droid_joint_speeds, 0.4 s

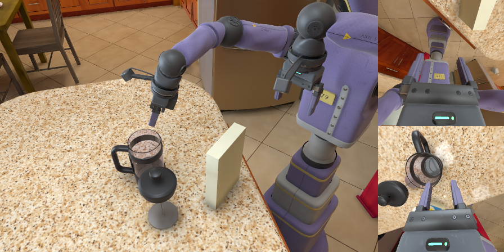R joints 119 34 -124 52 99 -79 64, 499 -304 220, 23 -27 -94, -77 -64 0, 38. L joints 139 11 -103 76 134 -98 64, 328 -6 338, 0 0 -100, 0 -100 0, 68. Torso joints 416. Camera 829 208 736, -49 -55 -68, -73 69 -3

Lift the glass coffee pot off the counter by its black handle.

[-0.04, 0.00, 0.00, -0.02, -0.01, 0.03, -0.01, 0.44, 0.00, 0.00, 0.00, 0.00, 0.00, 0.00, 0.00, 0.00, 0.000]
